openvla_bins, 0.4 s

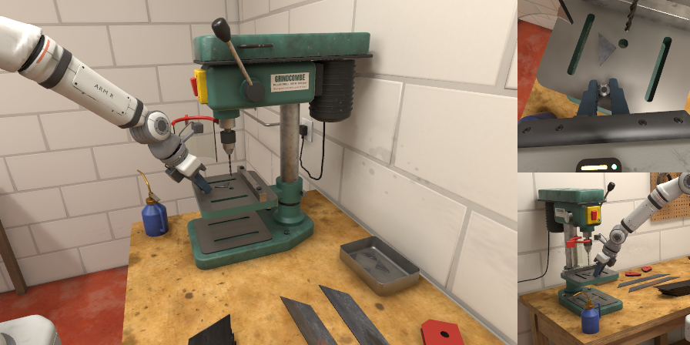R -148 40 836, 43 63 65, 67 26 -69, 16. Camera 533, -3 -93 -38

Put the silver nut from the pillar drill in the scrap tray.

129 124 125 135 135 138 1
